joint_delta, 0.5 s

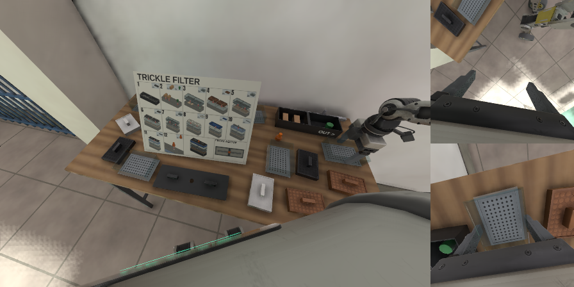R joints 45 94 -81 83 -82 55 104, 280 -595 34, 0 0 -100, -89 46 0, 90. L joints 54 107 -39 130 -72 95 -61, 259 390 283, 0 0 -100, -100 0 0, 110. Torso joints 428. Base. Head -15 54. Camera 111 -19 511, 57 -15 -81, -26 -97 0

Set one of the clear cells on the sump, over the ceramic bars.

R505510510511498515504490 L500501499500500499499500
